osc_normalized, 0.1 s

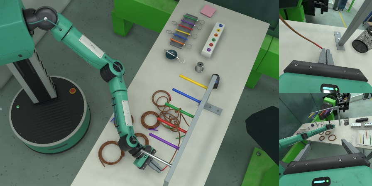R 548 -27 1292, 20 88 -44, 93 -31 -19, 110. L 821 556 892, 67 52 -53, 61 -79 1, 4. Camera 1164 370 2454, -44 13 -89, 31 95 -1

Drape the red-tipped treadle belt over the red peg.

[0.006, -0.004, -0.002, 0.000, 0.000, 0.000, -1.00, -0.087, 0.092, -0.018, -0.004, 0.001, 0.015, 0.99]
